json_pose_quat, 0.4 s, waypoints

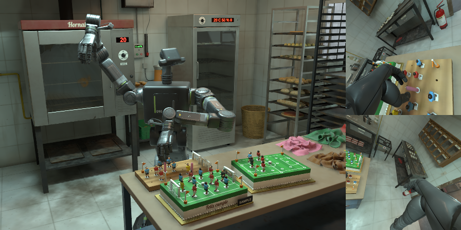R 377 -336 590, 0 0 -100, 100 0 0, 96, tips 15 -12 123, 21 106 124, 4 106 125, -13 107 122, -28 104 102. L 483 49 110, 3 14 -99, -98 21 0, 26, tips 15 -26 124, 24 -67 125, 6 -67 125, -10 -41 66, -22 -39 59. Base. Camera 1995 283 756, -96 -12 -26, -12 99 -1
{"right": {"position": [0.377, -0.336, 0.590], "rotation": [0.000, -0.708, -0.706, 0.001], "gripper": 0.096, "thumb": [0.015, -0.012, 0.123], "index": [0.021, 0.106, 0.124], "middle": [0.004, 0.106, 0.125], "ring": [-0.013, 0.107, 0.122], "little": [-0.028, 0.104, 0.102]}, "left": {"position": [0.483, 0.049, 0.110], "rotation": [0.054, -0.628, 0.775, 0.043], "gripper": 0.026, "thumb": [0.015, -0.026, 0.124], "index": [0.024, -0.067, 0.125], "middle": [0.006, -0.067, 0.125], "ring": [-0.010, -0.041, 0.066], "little": [-0.022, -0.039, 0.059]}, "base": [0.000, 0.000, 0.000]}

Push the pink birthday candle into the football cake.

{"left": {"position": [0.482, 0.050, 0.110], "ring": [-0.010, -0.041, 0.065], "little": [-0.021, -0.040, 0.059]}}
